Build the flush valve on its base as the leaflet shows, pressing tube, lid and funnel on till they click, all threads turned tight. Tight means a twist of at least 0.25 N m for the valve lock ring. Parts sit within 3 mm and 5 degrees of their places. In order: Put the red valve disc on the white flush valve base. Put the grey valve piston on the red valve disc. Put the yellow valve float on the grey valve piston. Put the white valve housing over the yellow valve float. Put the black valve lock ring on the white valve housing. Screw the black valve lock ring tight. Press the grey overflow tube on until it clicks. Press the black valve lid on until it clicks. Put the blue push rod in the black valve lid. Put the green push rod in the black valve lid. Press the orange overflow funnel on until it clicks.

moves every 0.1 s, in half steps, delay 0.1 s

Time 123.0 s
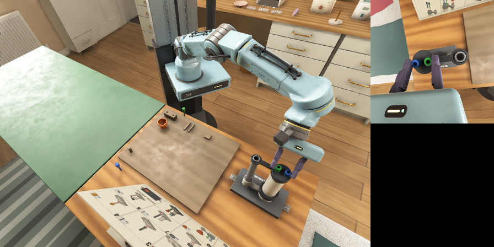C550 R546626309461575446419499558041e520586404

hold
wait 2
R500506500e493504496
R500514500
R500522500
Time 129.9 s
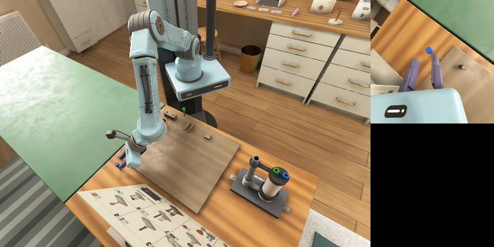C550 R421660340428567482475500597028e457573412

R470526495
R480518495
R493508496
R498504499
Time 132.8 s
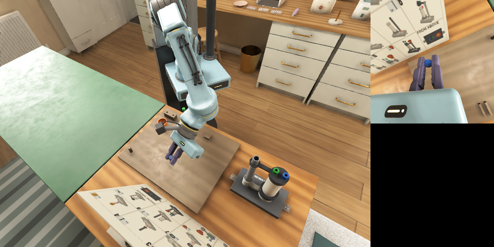C550 R474634323445567450433500574013e478562417

R605468474500474500500
R605470474500474500500
R605470474500474500500
R605472474500474498500
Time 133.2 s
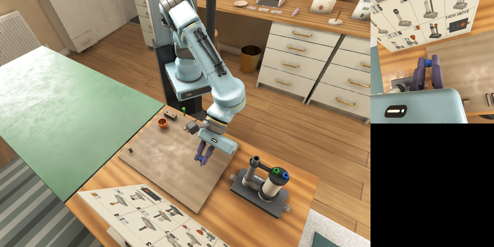C550 R497627317455567441420499560013e486562416

R605472474500474498500e533518483
R605472474500474500500e534524481
R605474474498474500500e541526482
R605476474498476500500e547530480
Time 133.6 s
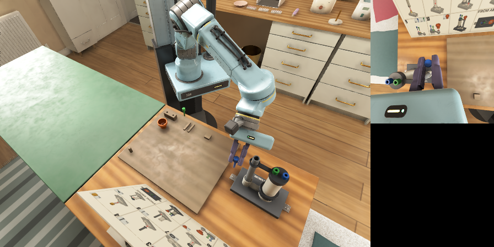C550 R521621311468568434410500543013e494566412

R605478474500480500500
R601482475500482500500
R580492480500488500500
R554500486
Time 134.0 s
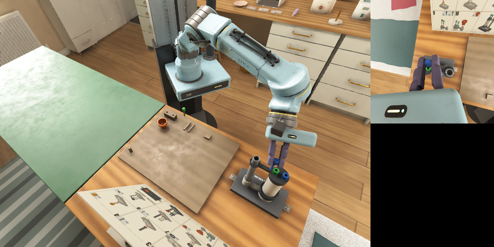C550 R541616306478567430405500530013e506574408

R527506493
R508508498
R500506500
R500504500
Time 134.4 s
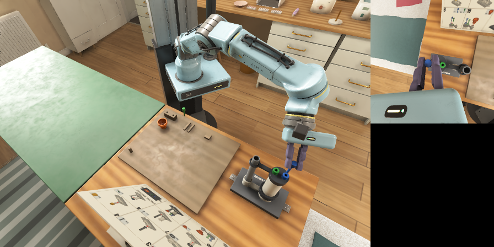C550 R551617304480567429404500526013e512579406

hold
hold
hold
hold
R500506498
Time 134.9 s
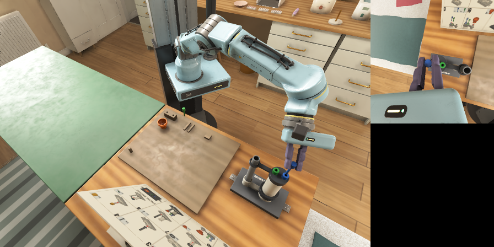C550 R551617304480567429404500526013e512579406

R498514499
R498522499
R500522500
R500524500500500500500
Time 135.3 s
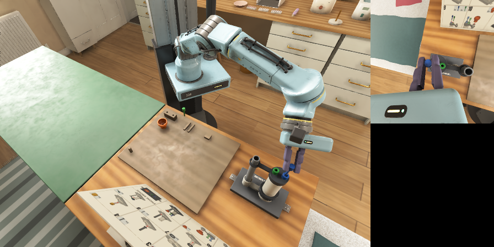C550 R551620304481567428404500526013e512580406

R498526499
R500510500
hold
hold
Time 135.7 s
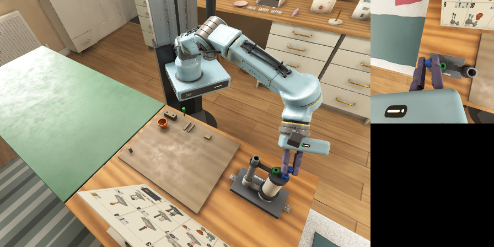C550 R551623304481567428404500526013e512580405

R498502500
R498500500500500500510
R498500500500500500503
hold
hold
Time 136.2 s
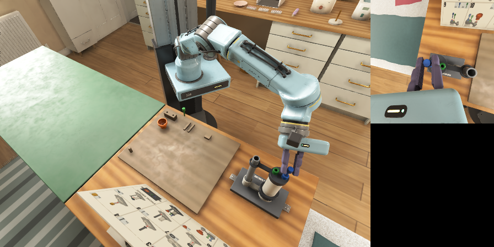C550 R551623304481567428404500526016e511580405

R500500500500500500507
R500500500
hold
hold
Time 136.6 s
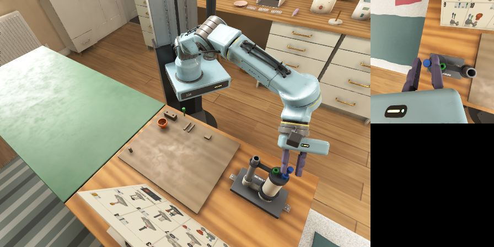C550 R551623304481567428404500526023e511580405

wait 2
R500492510
R499482521
R498480532
R495486538500502502500e482466519
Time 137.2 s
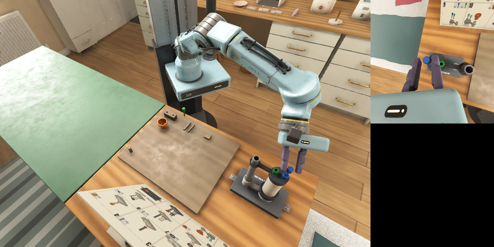C550 R551622305481567428404500526023e510577407

R478498553500512502500
R462512569500524500505
R450520581500538500500
R444526582502548500500
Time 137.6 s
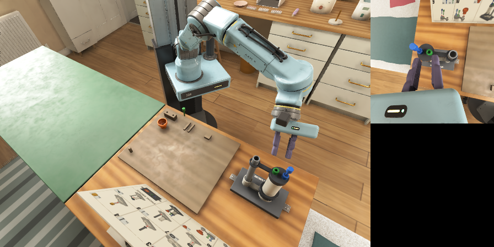C550 R546621318474567430406500535023e507568413

R442530583502554500500
R442528583500554500500e505482519
R445530584500556500500
R443532584502556500500
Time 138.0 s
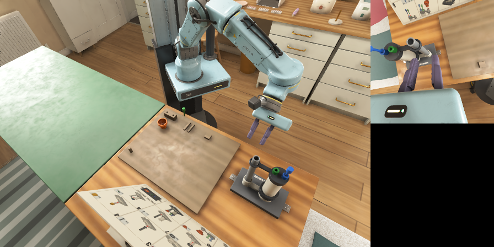C550 R534626336450567445426500567028e507561420

R445532584502554500500
R443532584500554502500
R444534582502554501500e492496502
R447534583502556500500e483498498
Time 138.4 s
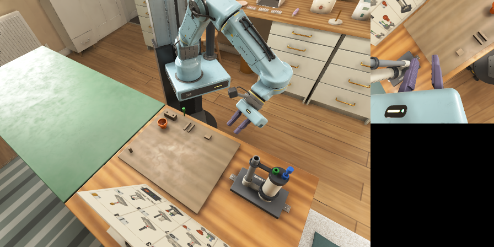C550 R522632352434567465454501589028e508558423

R444536582500556500500e481498497
R446536582500554500500e478498495
R448536581502554500500e474500494
R448538581502554500500e469502493
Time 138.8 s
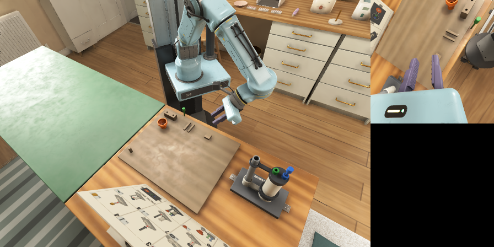C550 R510640370426567494493501600028e503557423

R448540579502554500500e465502492
R447540577502554500500e459502492
R449542575500550500500e456504490
R451542568500544500500
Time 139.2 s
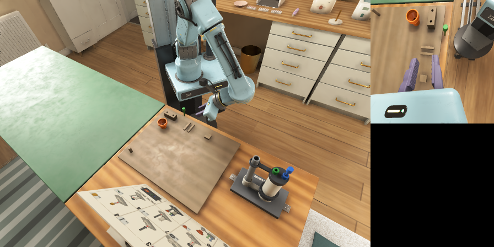C550 R497649390431567528538500593028e496557421

R459538551501528498500
R469530534501514498500
R482518519500506500500
R490510509
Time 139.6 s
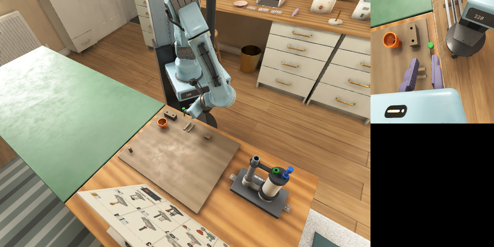C550 R488657402439567543557500582028e488558420

R497504503
hold
hold
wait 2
R496506507
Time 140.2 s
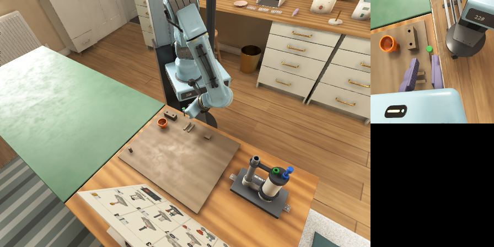C550 R486658403440567543558500581028e488558420

R489514515
R481524521
R475532523
R475526517
